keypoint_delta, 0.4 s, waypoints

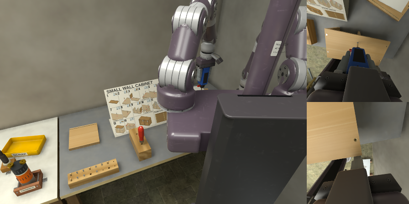R 484 667 877, 0 100 0, 93 0 37, 0. L 272 508 963, -1 100 0, 92 1 38, 46. Base. Camera 1659, -1 57 82, 100 2 0

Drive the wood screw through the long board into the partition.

R501501502500500498500500498 L500514500491500496509500504 B500500500
